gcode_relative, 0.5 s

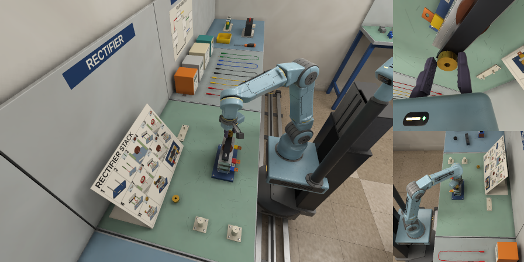R 440 255 1029, 0 0 -100, 65 76 0, 38. Base. Camera 412 861 1684, 19 -66 -73, -97 -24 -3

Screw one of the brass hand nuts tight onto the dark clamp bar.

G91 G1 X-0.7 Y-0.5 Z-0.1 A0.0 B0.0 C0.2 S0.0
